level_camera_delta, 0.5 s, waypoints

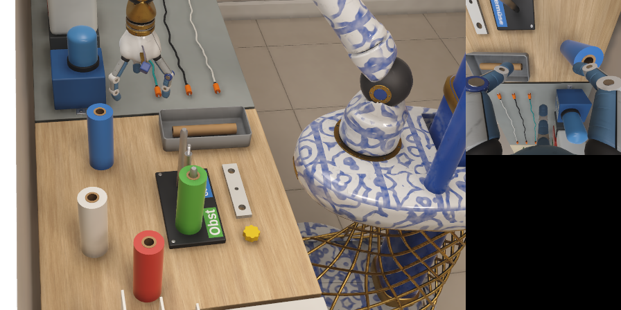R -102 1002 1221, 1 100 -1, -95 1 31, 106, tips 0 -61 147, 53 30 146, -53 30 147. Base. Camera 1212, 7 70 71, 99 -11 0

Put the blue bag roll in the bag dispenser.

R417518463500500501501t500500500i501500501m500500500 B500500500
